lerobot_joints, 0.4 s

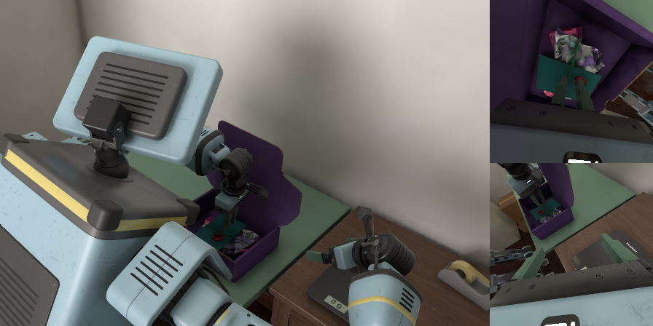R joints 55 79 -17 108 -57 66 -50, 479 -343 201, 28 74 -61, 92 -38 -3, 107. L joints 117 8 -91 90 -93 93 2, 476 -18 91, 0 7 -100, -98 -18 -1, 18. Torso joints 374. Base. Camera -308 -692 1000, 65 52 -56, 65 -76 5
{"right_j1.pos": 54.7, "right_j2.pos": 78.9, "right_j3.pos": -16.8, "right_j4.pos": 107.7, "right_j5.pos": -57.1, "right_j6.pos": 66.4, "right_j7.pos": -50.2, "right_grip.pos": 98, "left_j1.pos": 116.6, "left_j2.pos": 7.7, "left_j3.pos": -91.0, "left_j4.pos": 89.6, "left_j5.pos": -93.3, "left_j6.pos": 92.8, "left_j7.pos": 2.5, "left_grip.pos": 17, "t1.pos": 373.8, "forward.pos": 0.0, "left.pos": 0.0, "turn_left.pos": 0.0}

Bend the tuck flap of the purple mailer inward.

{"right_j1.pos": 66.2, "right_j2.pos": 59.1, "right_j3.pos": -20.4, "right_j4.pos": 96.6, "right_j5.pos": -56.7, "right_j6.pos": 72.6, "right_j7.pos": -54.6, "right_grip.pos": 98, "left_j1.pos": 118.9, "left_j2.pos": 17.2, "left_j3.pos": -82.5, "left_j4.pos": 103.2, "left_j5.pos": -94.4, "left_j6.pos": 86.2, "left_j7.pos": 12.2, "left_grip.pos": 13, "t1.pos": 373.9, "forward.pos": 0.1, "left.pos": 0.2, "turn_left.pos": 0.0}
